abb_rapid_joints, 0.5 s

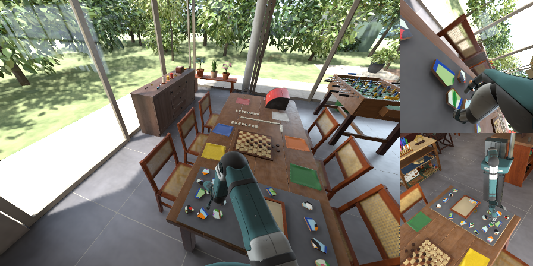R joints -18 69 103 -42 -30, 599 174 818, 35 -21 -91, 73 67 13, 29, tips 15 16 124, 15 77 125, 6 43 74. Torso joints 778. Base. Camera 26 183 1744, 79 9 -61, 11 -99 0
MoveAbsJ [-18.3,69.3,103.2,-41.6,-30.5], vmax, fine, tool0;
g_MoveTo 28.5;
Set_thumb [15.1,16.5,124.3];
Set_index [15.4,76.7,125.3];
Set_middle [6.3,43.4,73.8];
Set_torso [778.5];
Set_base [0.0,0.0,0.0];

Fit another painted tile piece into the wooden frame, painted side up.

MoveAbsJ [-19.7,68.5,103.8,-40.8,-46.2], vmax, fine, tool0;
g_MoveTo 30.0;
Set_thumb [14.9,16.2,124.2];
Set_index [15.4,78.3,125.3];
Set_middle [6.3,43.5,73.9];
Set_base [0.1,0.0,0.0];
